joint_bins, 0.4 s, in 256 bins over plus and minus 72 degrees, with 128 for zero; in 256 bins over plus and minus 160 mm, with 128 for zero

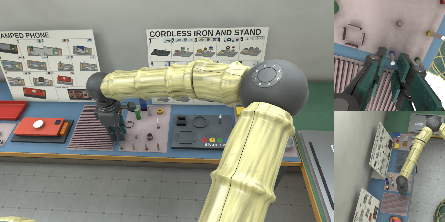R joints 112 1 73 105 -71 -69 -19, 532 256 33, -1 0 -100, -89 -45 1, 19. Torso joints 489. Camera 181 -227 755, 54 39 -74, 52 -85 -7

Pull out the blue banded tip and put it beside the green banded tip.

130 129 132 127 131 124 127 43 128
